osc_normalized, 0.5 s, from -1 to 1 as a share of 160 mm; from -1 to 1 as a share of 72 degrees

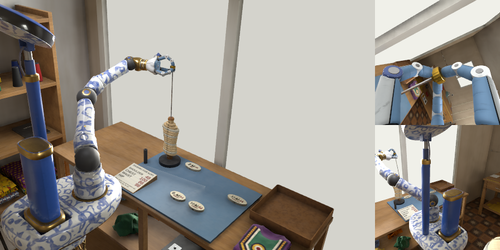R 638 18 1435, 38 -92 3, -76 -30 57, 16, tips 0 -17 132, 14 8 133, -13 7 132. Base. Camera -711 -1166 1960, 71 56 -43, 64 -77 4

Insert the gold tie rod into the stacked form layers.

[-0.002, -0.002, -0.023, 0.051, -0.062, -0.001, 0.98, 0.000, 0.000, 0.000, 0.000, 0.000, 0.000, 0.000, 0.000, 0.000, 0.000, 0.000, 0.000]
